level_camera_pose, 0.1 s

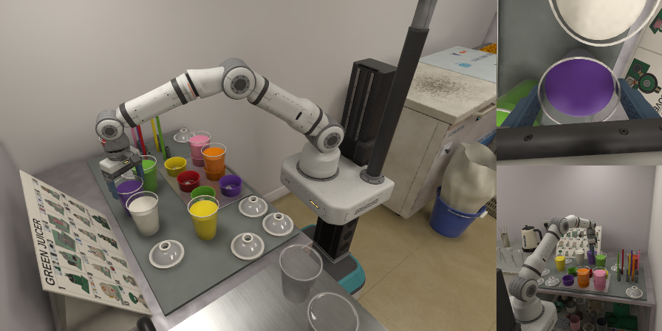R -377 635 742, 0 100 0, -55 0 -83, 90. Base. Camera 757, 0 59 80, 100 -1 0
R406659436500600500445500417090 B500500500

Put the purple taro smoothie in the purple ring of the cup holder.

R406657436500600500445500417086
